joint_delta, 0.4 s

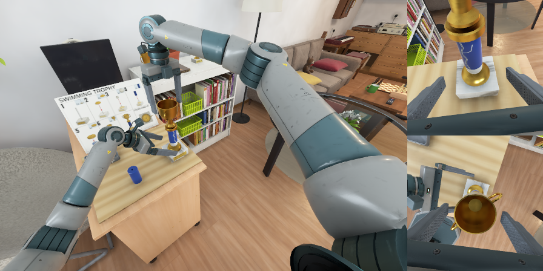R joints 101 17 -86 67 -84 100 -153, 722 -99 300, 0 0 -100, 41 -91 0, 110. L joints 45 11 -36 87 -120 74 -30, 710 -64 89, 24 -71 -66, -95 -32 0, 128. Torso joints 652. Camera 136 -31 635, 70 -27 -66, -36 -93 0

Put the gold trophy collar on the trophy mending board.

R498500500499499499499460 L500500500500500500500501
